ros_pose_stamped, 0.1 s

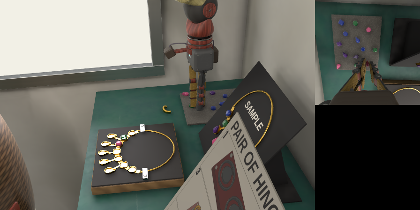R 519 459 49, 0 0 -100, 43 -90 0, 12. Camera 660 -314 567, -27 79 -55, 96 29 -6
pose: {position: {x: 0.5190, y: 0.4589, z: 0.0485}, orientation: {x: 0.975, y: 0.222, z: -0.003, w: 0.002}}
gripper: {position: 0.0123}

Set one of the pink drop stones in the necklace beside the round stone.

pose: {position: {x: 0.4956, y: 0.4339, z: 0.0737}, orientation: {x: 0.977, y: 0.213, z: -0.003, w: 0.002}}
gripper: {position: 0.0100}
